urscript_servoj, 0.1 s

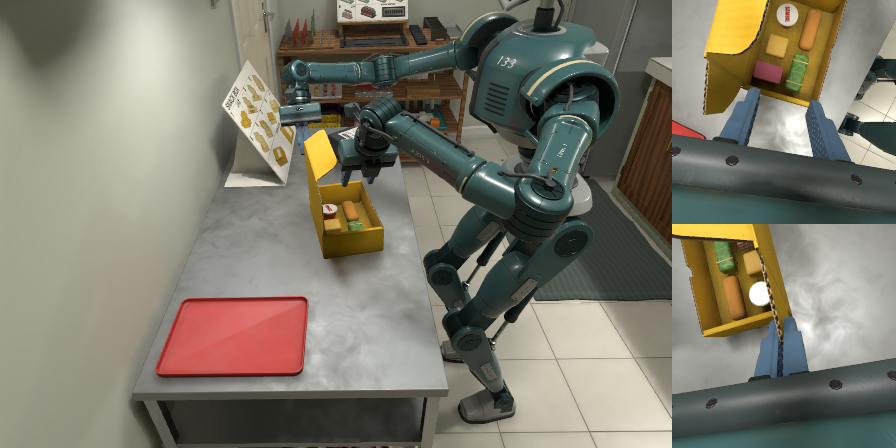R joints 69 26 -57 65 94 -86 -59, 573 -96 964, -5 57 -82, 100 5 -3, 2. L joints 74 59 -64 110 98 -77 -31, 459 180 1025, 15 -47 -87, -98 -19 -7, 47. Torso joints 397. Base. Camera 551 1046 1533, -4 -81 -58, -100 7 -4
servoj([1.2086, 0.4541, -0.9948, 1.1358, 1.6380, -1.5034, -1.0354]) # right
rq_move(250) # right
servoj([1.2923, 1.0275, -1.1143, 1.9234, 1.7094, -1.3416, -0.5403]) # left
rq_move(145) # left
set_torso([0.397])
set_base([0.000, 0.000, 0.0000])

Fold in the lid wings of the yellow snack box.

servoj([1.2093, 0.4532, -0.9957, 1.1350, 1.6370, -1.5034, -1.0344]) # right
rq_move(255) # right
servoj([1.2388, 1.0702, -1.0765, 1.7745, 1.8341, -1.3544, -0.7546]) # left
rq_move(133) # left
set_base([0.000, 0.000, -0.0001])
